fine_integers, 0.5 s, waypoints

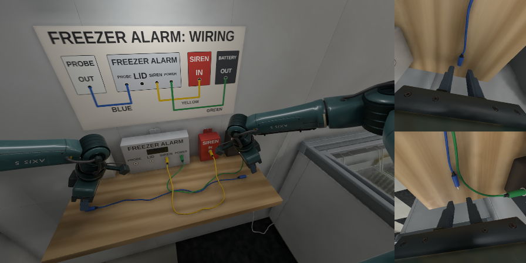R 475 -311 59, 1 -40 -92, 100 1 1, 28. L 463 251 51, -1 40 -91, -100 -1 1, 28. Base. Camera 116 -20 495, 81 -19 -56, -22 -97 0
47476,-31149,5852,19870,19973,-4079,2761,46290,25100,5111,-20017,19924,4353,2785,0,0,0

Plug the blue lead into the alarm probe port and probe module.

47565,-30710,2291,19776,20052,-4059,2761,46559,25227,2886,-20112,19844,4372,2785,5,0,0
